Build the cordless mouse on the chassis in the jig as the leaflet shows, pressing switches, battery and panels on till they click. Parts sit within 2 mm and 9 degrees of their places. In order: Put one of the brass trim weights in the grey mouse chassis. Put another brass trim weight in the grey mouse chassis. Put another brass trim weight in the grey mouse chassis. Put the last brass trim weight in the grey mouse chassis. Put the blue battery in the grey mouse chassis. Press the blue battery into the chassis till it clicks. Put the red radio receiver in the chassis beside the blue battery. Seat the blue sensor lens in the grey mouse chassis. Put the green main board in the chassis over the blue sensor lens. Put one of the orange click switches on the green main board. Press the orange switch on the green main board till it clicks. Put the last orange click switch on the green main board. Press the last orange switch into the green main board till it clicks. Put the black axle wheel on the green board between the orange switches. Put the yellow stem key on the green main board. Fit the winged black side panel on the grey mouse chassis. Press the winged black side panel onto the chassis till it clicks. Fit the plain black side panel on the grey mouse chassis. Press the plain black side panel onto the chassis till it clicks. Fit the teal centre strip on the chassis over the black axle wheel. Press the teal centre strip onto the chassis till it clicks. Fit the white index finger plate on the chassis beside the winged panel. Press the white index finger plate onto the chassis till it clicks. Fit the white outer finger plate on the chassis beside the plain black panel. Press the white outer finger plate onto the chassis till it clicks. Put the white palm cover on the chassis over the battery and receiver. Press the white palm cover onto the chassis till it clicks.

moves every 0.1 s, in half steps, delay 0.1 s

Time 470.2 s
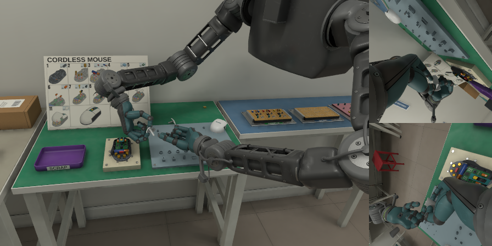C530 R479616441596518479475591466008t517530606i518561608m507543570r490541563e502586526 L487616434403491523481466408003t515466624i516440626m507456574r490460566e587569346

R474490507509494520500
R450486516515490536500
R422482526520488546500
R402492535524486551500
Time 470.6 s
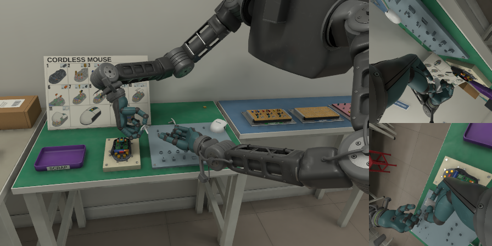C530 R474615443594531483465589470008t517530606i518561608m507543570r490541563e498583526 L487616434403491523481466408003t515466624i516440626m507456574r490460566e587569346

R394506539526486552500
R406536535524486551500
R427566529524486548500
R454582520521486542500
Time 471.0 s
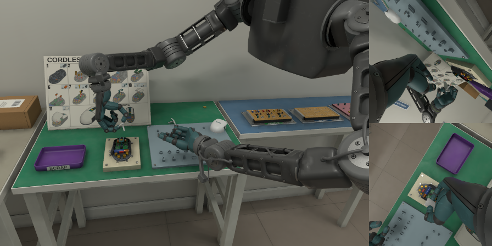C530 R451620451575566502436574479008t517530606i518561608m507543570r490541563e490574525 L487616434403491523481466408003t515466624i516440626m507456574r490460566e587569346

R477576509516490531500
R493552500509494520500
R500526500
hold
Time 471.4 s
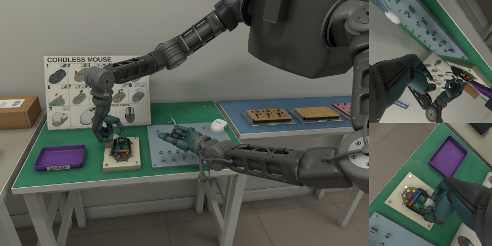C530 R446633454560578514424562482008t517530606i518561608m507543570r490541563e490575524 L487616434403491523481466408003t515466624i516440626m507456574r490460566e587569346

hold
hold
hold
R498504499501502498500
R498506499499502497500
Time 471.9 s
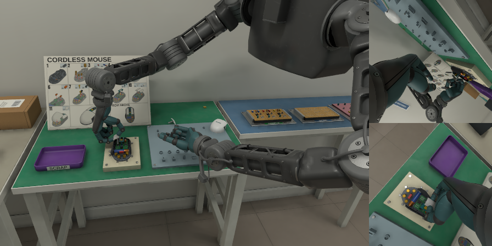C530 R446634454560579514424562482008t517530606i518561608m507543570r490541563e490575525 L487616434403491523481466408003t515466624i516440626m507456574r490460566e587569346

R499508497499502497500
R501508498
R500508500
R500506500
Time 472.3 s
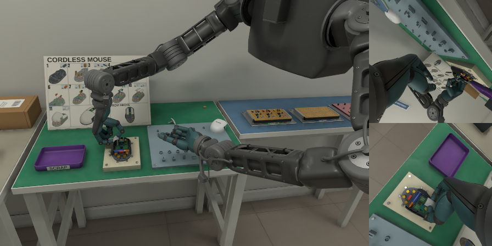C530 R446635454562578513424563483008t517530606i518561608m507543570r490541563e491575524 L487616434403491523481466408003t515466624i516440626m507456574r490460566e587569346

R500504500
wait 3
Ri500500501
Rt500498500i500502500
Rt500496501i500503500
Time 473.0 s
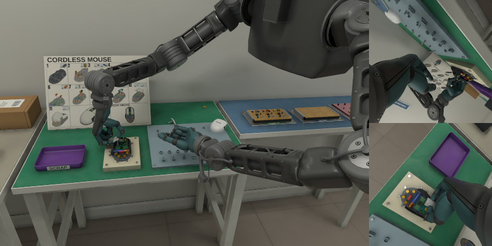C530 R446636454562578513424563483008t517529606i518561608m507543570r490541563e491575523 L487616434403491523481466408003t515466624i516440626m507456574r490460566e587569346

Rt500497500
Rt500499500
R498498499t500501499i499503500m500500501r500500501
R494492498t500501500
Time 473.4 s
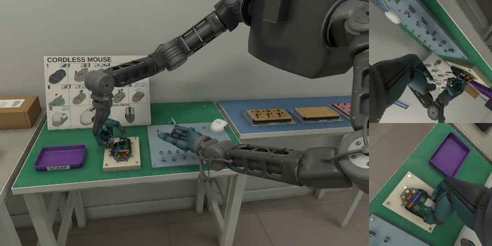C530 R446636454562578513424563483012t517526606i518564607m507543570r490541563e491575523 L487616434403491523481466408003t515466624i516440626m507456574r490460566e587569346

R482476495t500501500m500500502
R465454492m500500502r500500502
R463452491m500500502
R477472495
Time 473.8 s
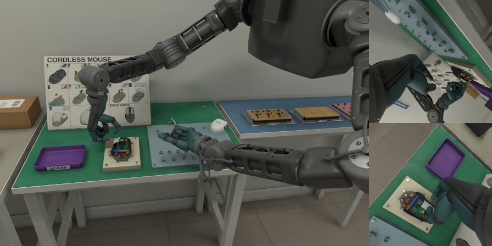C530 R442630452562578513424563483012t517527606i517566607m507543573r490541564e489573521 L487616434403491523481466408003t515466624i516440626m507456574r490460566e587569346

Rm500500501
Rr500500501
hold
R502500501500500504500t500505500i500495500
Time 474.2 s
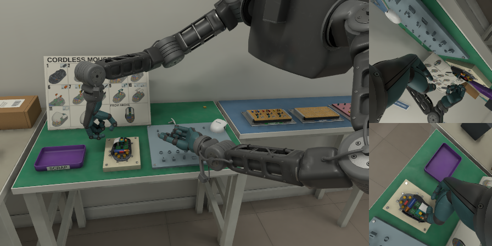C530 R440628452562578513424563483012t517528606i517566607m507543574r490541566e487571520 L488616434403491523481466408003t515466624i516440626m507456574r490460566e587569346

R514506509497500524500
R529512518491500544500e528530594
R535526523488500552500i500495500
R530536519490500546500t500501500i500495500 L502500501
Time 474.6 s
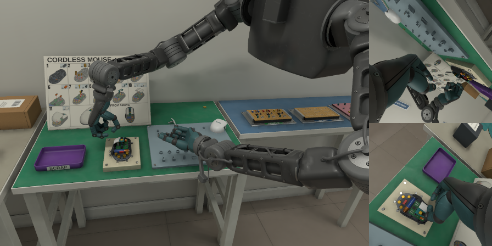C530 R443630454545589510413546480005t517532606i518562608m507543574r490541566e490574529 L487616434403491523481466408003t515466624i516440626m507456574r490460566e587569346

R521534508492500531500t500501500
Rt500503500i500495500
R502504501t500503500i500495500
Rt500504500
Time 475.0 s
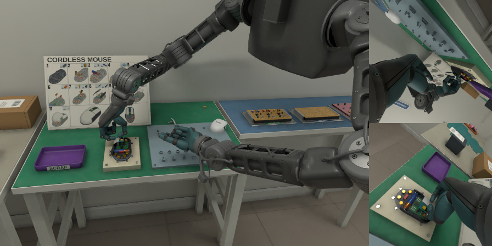C530 R446636456528596505406528479000t517534606i518556608m507543574r490541566e496578540 L488616434403491523481466408003t515466624i516440626m507456574r490460566e587568346

Ri500495500
Rt500503500i500497500
Rt500503500
Rt500504500
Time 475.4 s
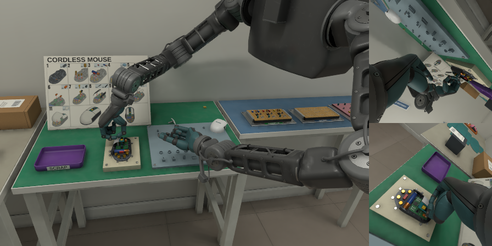C530 R446636456528596506407529479000t517538607i519552608m507543574r490541566e496578540 L487616434403491523481466408003t515466624i516440626m507456574r490460566e587568346

R500504500t500505500
R500506500t500501499i500498499
R500510500502500501500t501502498i501496498m500501499r500500498
R500510500m500500497r500500497
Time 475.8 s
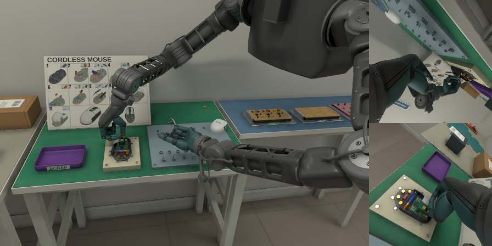C530 R446636456528596506407529479000t517540607i519552609m507543574r490541566e496579540 L487616434403491523481466408003t515466624i516440626m507456574r490460566e587568346

R500512500
R503514499i500498499m500500497r500500497
R503518499t501508496i501494496
R506520499t502513493i502490493m500500497r500500497
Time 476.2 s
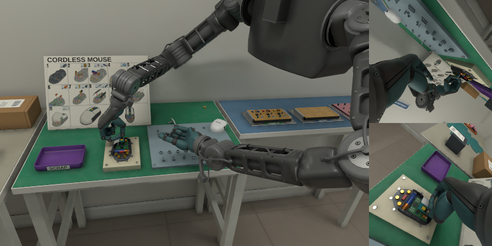C530 R445637456527596506406528479000t517539606i520550606m507543570r490541562e496579540 L487616434403491523481466408003t515466624i516440626m507456574r490460566e587568346

R508522498t502514493i502488493m500500497r500500497
R511524498m500500497
R513528499m500500497r500501497
R514530500m500500497
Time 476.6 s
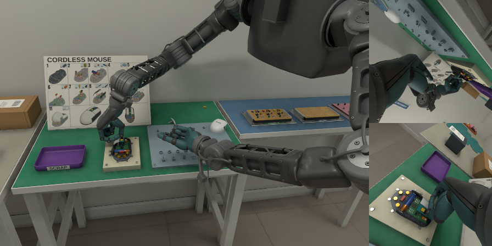C530 R444638456527596505406527479000t517540605i520550606m507544567r490541559e497579540 L487616434403491523481466408003t515466624i516440626m507456574r490460566e587568346

R506502499500500500500i502489493r500501498
Rm500501498r499501498
hold
Rm500501499
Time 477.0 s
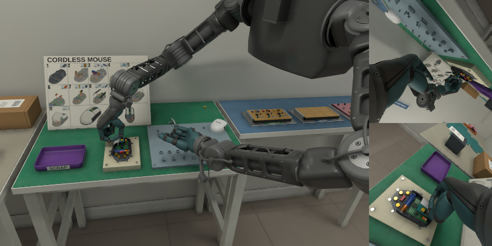C530 R444638456527596505406527479000t517540606i520550607m507544564r490542556e497579540 L487616434403491523481466408003t515466624i516440626m507456574r490460566e587569346

Rm500501499
Rr500501500
hold
hold
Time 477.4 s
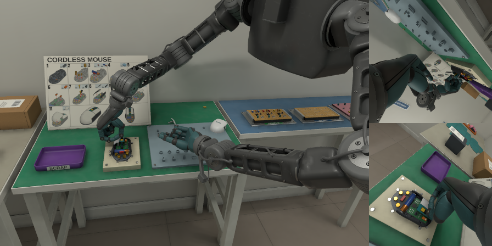C530 R444638456527596505406527479000t517540606i520550607m507545563r489543556e497579540 L487616434403491523481466408003t515466624i516440626m507456574r490460566e587568346

L503484507
L504464512
L505448518
L506448516
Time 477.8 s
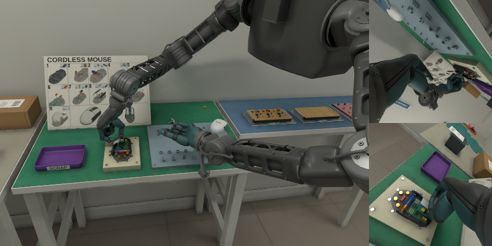C530 R444638456527596505406527479000t517540606i520550607m507545563r489543556e497579540 L488611436403491523481466408003t515466624i516440626m507456574r490460566e588569346

L504464512
L503484507
hold
hold
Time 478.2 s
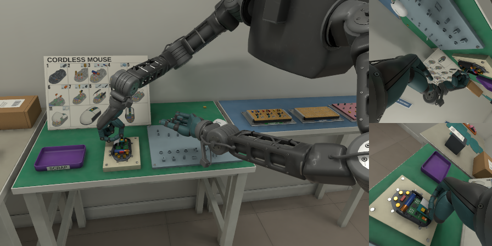C530 R444638456527596505406527479000t517540606i520550607m507545563r489543556e497579540 L488605438403491523481466408003t515466624i516440626m507456574r490460566e590569346

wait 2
L500500500501500498500
L498500506504500493500
L497498512506498487500
L495498518509496482500
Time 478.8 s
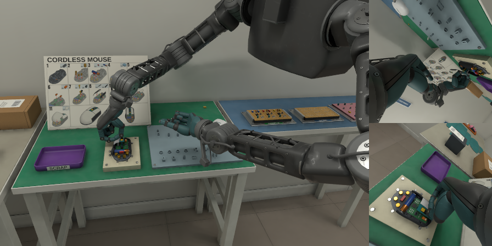C530 R444638456527596505406527479000t517540606i520550607m507545563r489543556e497579540 L488605439403493523480468407003t515466624i516440626m507456574r490460566e590569346

L493498519512494477500
L490496520515490472500e504532524
L487492517518486469500
L487492513521482463500
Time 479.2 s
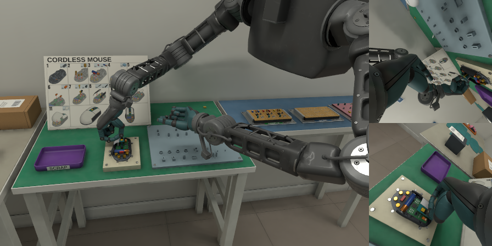C530 R444638456527596505406527479000t517540606i520550607m507545563r489543556e497579540 L486605443402508518481480404003t515466624i516440626m507456574r490460566e590573349

L485490505524476458500e509538534
L482490495526470455500e511540538
L480490483530462453500e514544542
L483492470533456452500e520546546
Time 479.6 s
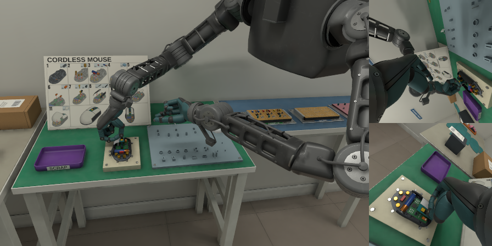C530 R444638456527596505406527479000t517540606i520550607m507545563r489543556e497579540 L483604443405530507492498400003t515466624i516440626m507456574r490460566e592581356

L487494456537450453500e524544548
L490498444540442452500e527542550
L496504431543436451500
L503508421543432454500
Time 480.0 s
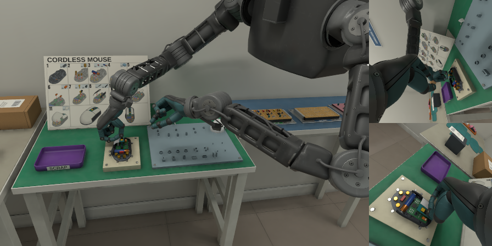C530 R444638456527596505406527479000t517540606i520550607m507545563r489543556e497579540 L480604432425565487535522409003t515466624i516440626m507456574r490460566e596590365

L513514416544430457500e533534552
L523518412545426460500e533528549
L529522409542426463500
L535524415538428467500
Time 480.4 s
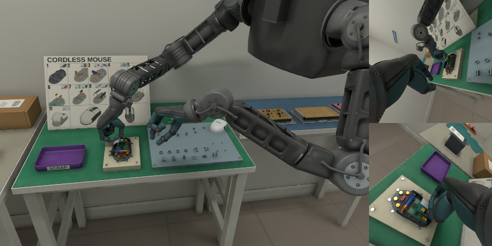C530 R444638456527596505406527479000t517540606i520550607m507545563r489543556e497579540 L484608417453586482575528440003t515466624i516440626m507456574r490460566e603597375

L540526421533432471500
L542526430531438474500
L541524439526444478500
L536520452520454484500e518508523
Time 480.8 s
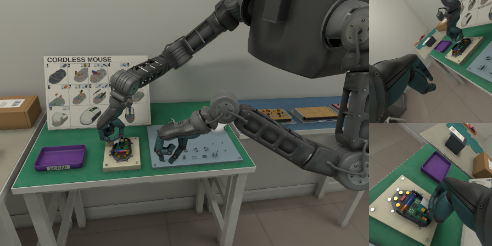C530 R444638456527596505406527479000t517540606i520550607m507545563r489543556e497579540 L493613401480597489598519489003t515466624i516440626m507456574r490460566e609601385

L531516463515464488500e515504514
L522510473510476492500
L513506487505488496500
L505502496501496498500
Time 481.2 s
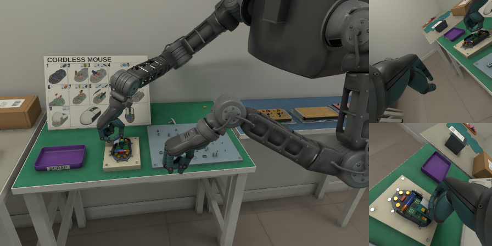C530 R444638456527596505406527479000t517540606i520550607m507545563r489543556e497579540 L500617393491600498598509518003t515466624i516440626m507456574r490460566e612602389

hold
hold
R503500499
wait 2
R500502500
Lt500501500i500499500
Rt502510494i502492494m500499501r500499501 L498500522501500498500
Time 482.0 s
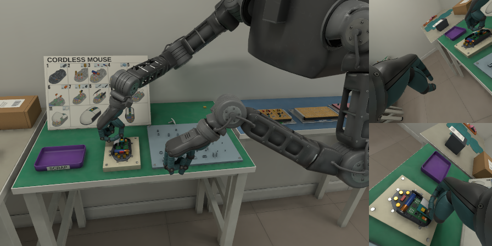C530 R444638456527596505406527479000t517540606i520550607m507545563r489543556e496579540 L500617393491600497598509519003t515466624i516440626m507456574r490460566e612602389

Rt501500498i500504498m500498504r500498504 L493500552506498499500
Rt500487501i498517501m500500506r501497507 L486500589515496495500t500501500e470510536
Rt500485500i498520501m500499506r500499505 L484504611528494489500e456504521
Rt500483503i498516502r500499506 L481504623533494485500e446498496
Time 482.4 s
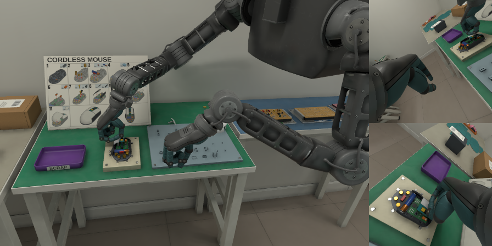C530 R444638456527596505406527479000t517540605i519552606m507544565r489542558e496579540 L499617399492600500598508520004t515467624i516439626m507456574r490460566e609603393

Rt500487503m499500505 L484506625533494485500e443494490
Rt500495501m499500505 L486508626530496486500e441490484
Rt500498500 L487510629529496488500e436486481
Rt500501499m500500502r500500501 L488510627528496489500e431480478
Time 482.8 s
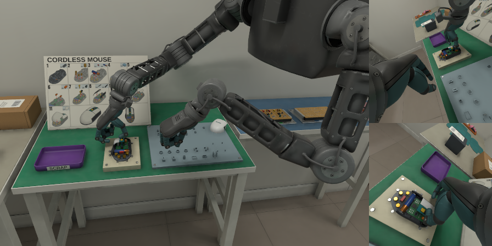C530 R444638456527596505406527479020t517522607i517570608m506544573r490540565e496579540 L496619428502597524597492524005t515468624i516439626m507456574r490460566e598602392

Ri500499500 L489514626528494489500e430480487
Rt500501500 L489516626527494487500e444490521
Rt500501500 L489518626529496485500e461502561
L491520629530496486500e477508580
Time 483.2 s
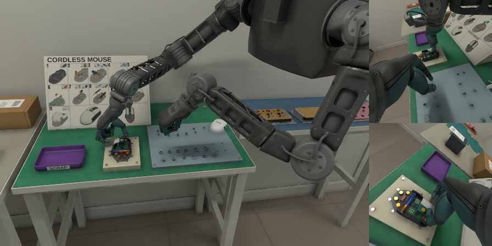C530 R444638456527596505406527479019t517523606i517570608m506544574r490540566e496579540 L493621454509590542594479525005t515468624i516439626m507456574r490460566e584599391

L495526627530496486500e482506576
L500536623534494484500e473496547
L503544618538494481500e461484513
L509550594530496486500e459480490
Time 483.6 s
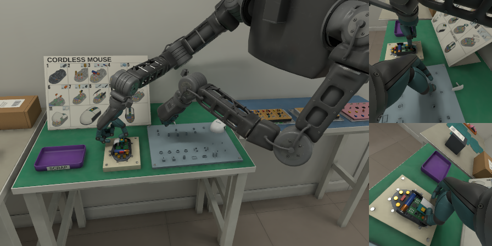C530 R444638456527596505406527479018t517524606i517570608m506544574r490540566e496579540 L492625478515580558591466523005t515468624i516439626m507456574r490460566e579600405

L515552562517498492500e471486489
L516540531e490496494
hold
L502504501
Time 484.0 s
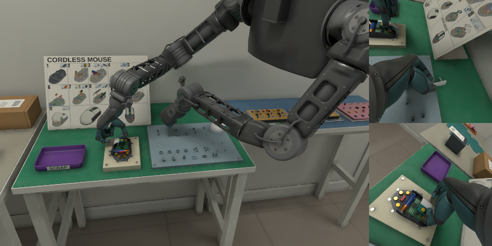C530 R444638456527596505406527479018t517524606i517570608m506544574r490540566e496579540 L495635496520567571587454518005t515468624i516439626m507456574r490460566e573597404

hold
hold
L495502508
L490506520501500498500e479490508
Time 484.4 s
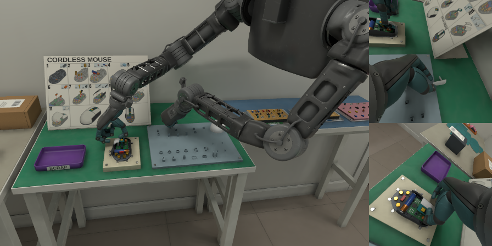C530 R444638456527596505406527479018t517524606i517570608m506544574r490540566e496579540 L495636496520567572587454518005t515468624i516439626m507456574r490460566e573597404

L488512526e468484506
R500500500 L490518522e468484501
L500522514500498500500e481488497
L509522508e490494494
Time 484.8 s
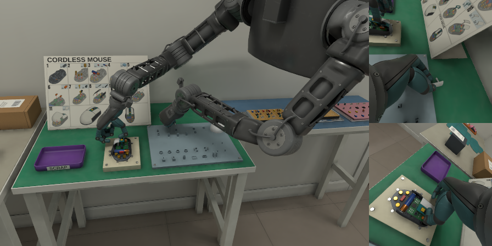C530 R444638456527596505406527479018t517524606i517570608m506544574r490540566e496579540 L493637500521566572587454518005t515468624i516439626m507456574r490460566e569594405

L509516501
hold
hold
hold
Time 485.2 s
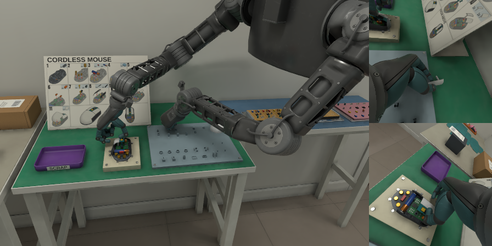C530 R444638456527596505406527479018t517524606i517570608m506544574r490540566e496579540 L494641502520566572587454519005t515468624i516439626m507456574r490460566e568594404

Lt500495500i500505500
Le492494495
Lt500495500i500505500
Lt500495500i501506500
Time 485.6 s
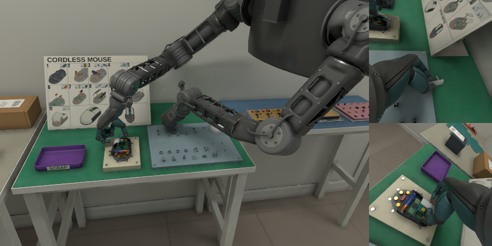C530 R444638456527596505406527479018t517524606i517570608m506544574r490540566e496579540 L494641502520566572587454518001t515465624i516442626m507456574r490460566e567593404

Lt500495500i501505500
Lt500495500i501505499
Lt500498499
Lt500496498i500505498m500501498r500500498
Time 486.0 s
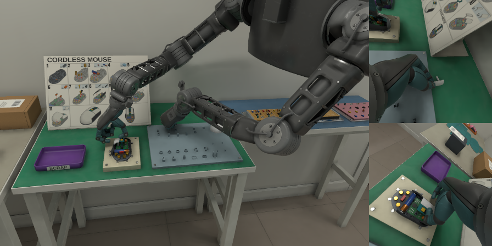C530 R444638456527596505406527479018t517524606i517570608m506544574r490540566e497579540 L494641502520566572587454518000t515461625i517446626m507456574r490460566e567593404

Lm500501497r500500497
hold
Lm500500498r500499498
R500498500
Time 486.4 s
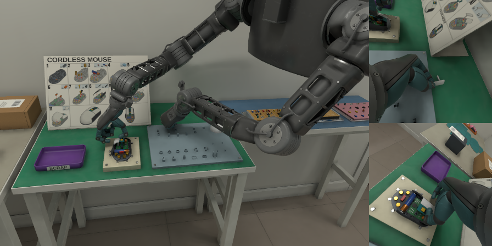C530 R444638456527596505406527479018t517524606i517570608m506544574r490540566e497579540 L494641502520566572587454518000t515461624i516447626m507457571r490460563e567593404

R498488499 L494488498e480488490
R494474498497504501500 L486474496499498502500e467476477
R491450499491524504500 L472448480498482511500e467472462
R492428502481544507500 L463428465496464521500e490488463
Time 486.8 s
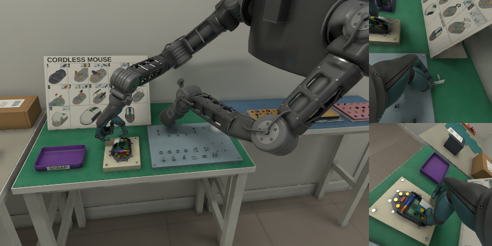C530 R443635456527596503406527481018t517524606i517570608m506544574r490540566e496579540 L492637501518567572587455520000t514461624i516447626m507457570r490459562e563591402

R503424507477556507500 L463424443499452528500e520506465
R514428509475560503500 L463434427505450529500e540518466
R522436510472560499500 L464450408510452530500e552522462
R528442508472558496500 L466462398511454528500e557524463
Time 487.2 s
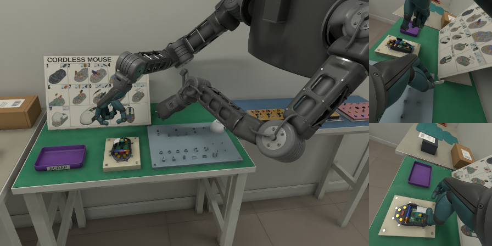C530 R444619456519596478404523515018t517524606i517570608m506544574r490540566e498579544 L483623489483566573583470547000t514461624i516448626m507457570r490459562e565591394

R534452510470556491500 L468472394513458527500e563522464
R540458509470556488500 L469476392518460528500e565520468
R542468505469554485500 L470482391522462528500t502496499i501503499m500500499r500500499e574524481
R541474502467552481500 L470486391524462529500
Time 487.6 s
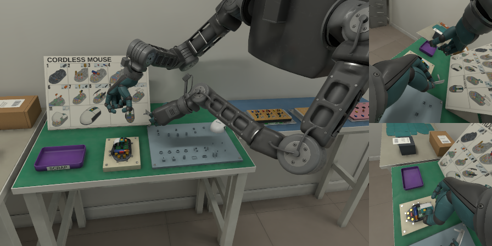C530 R450610457512589456415532542018t517524606i517570608m506544574r490540566e504583547 L476617470454555569573479565000t514461624i516448626m507457570r490459562e577595387

R539484501466550476500 L471488394527464532500
R534490498464548475500 L471490401530466531500
R530500490463546472500 L476492423528472527500e555522533
R525508487464542470500 L483494449520480520500e544522547
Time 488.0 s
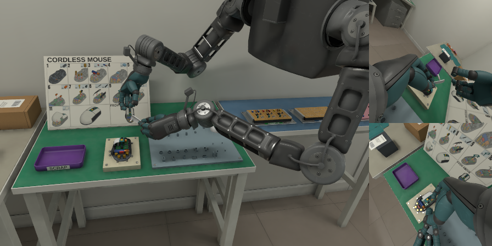C530 R458606456503572431444558559018t517524606i517570608m506544574r490540566e513590546 L469613446426527561558479579000t515461624i517447626m507457569r490459562e592599386

R515512488469534473500 L489496476511490512500e526514538
R505510489480524480500
R501506491489512488500
hold
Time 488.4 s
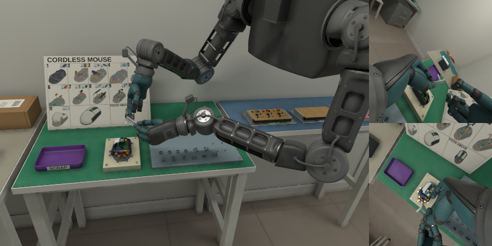C530 R460607453497558419468577556018t517524606i517570608m506544574r490540566e522596542 L467612441421518558554477581000t515461624i517447626m507457569r490459562e597602392

hold
hold
hold
R498502499495496504500
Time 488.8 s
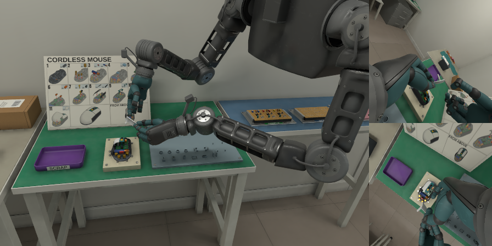C530 R460607452497557418469578555018t517524606i517570608m506544574r490540566e523596542 L467612441421518558554477581000t515461624i517447626m507457569r490459562e597602392

R497504498490492508500
R498506496484486511500
R497506493479484515500
R496506495481486514500
